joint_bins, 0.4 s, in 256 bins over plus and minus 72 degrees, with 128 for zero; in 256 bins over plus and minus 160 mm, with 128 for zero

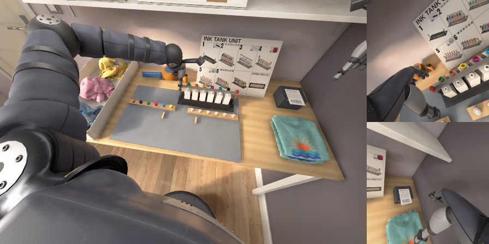R joints 97 34 -80 72 -123 88 -119, 701 -259 342, 0 0 -100, 89 -46 0, 96, tips 15 -12 123, 21 106 124, 4 106 125, -13 107 122, -28 104 102. L joints 101 51 -118 99 55 -60 83, 612 300 155, 0 0 -100, -94 -35 0, 90, tips 15 4 124, 24 -100 126, 6 -102 125, -10 -40 66, -21 -39 59. Torso joints 720. Base. Head 27 56. Camera 114 33 619, 50 25 -83, 46 -89 0

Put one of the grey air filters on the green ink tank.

127 128 128 128 128 128 128 255 128 128 128 128 128 128 128 128 128 128 128 128 128 128 128 125 118 129 134 125 109 158 133 128 117 129 128 138 128 128 138 128 128 128 128 128 128 128 131 128 128 128 128 128
